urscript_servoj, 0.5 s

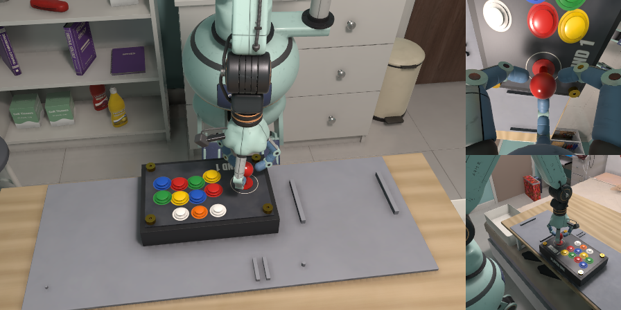R joints 3 25 123 1 24 -168, 391 -22 874, 1 0 -100, -96 28 -1, 43, tips 0 -29 132, 25 15 132, -25 15 132. Torso joints 283. Base. Camera 1059 -87 1583, -71 4 -70, 5 100 1
servoj([0.0559, 0.4415, 2.1387, 0.0255, 0.4245, -2.9317])
rq_move(178)
set_thumb([0.000, -0.029, 0.132])
set_index([0.025, 0.015, 0.132])
set_middle([-0.025, 0.015, 0.132])
set_torso([0.283])
set_base([0.000, 0.000, 0.0000])

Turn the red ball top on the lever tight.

servoj([0.0560, 0.4415, 2.1383, 0.0257, 0.4246, -2.9293])
rq_move(202)
set_thumb([0.000, -0.027, 0.132])
set_index([0.019, 0.011, 0.132])
set_middle([-0.017, 0.010, 0.132])
